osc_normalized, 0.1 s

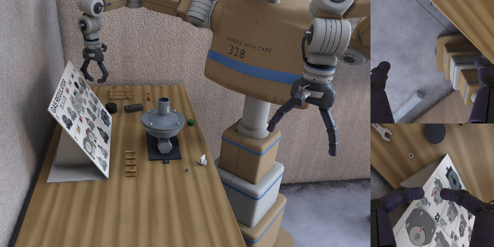R 312 -581 170, 0 2 -100, -23 97 2, 21, tips 0 -19 130, 0 18 131. L 398 293 321, 0 0 -100, 0 -100 0, 126, tips 0 75 146, 0 -74 147. Base. Camera 1083 472 714, -69 -52 -49, -62 78 5

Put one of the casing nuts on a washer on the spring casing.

[-0.016, -0.079, -0.109, 0.000, 0.000, 0.000, 0.66, 0.000, 0.000, 0.000, 0.000, 0.000, 0.000, 0.000, 0.000, 0.000, 0.000, 0.000, 0.000, -1.00, 0.000, 0.000, 0.000, 0.000, 0.000, 0.000, 0.000, 0.000, 0.000]
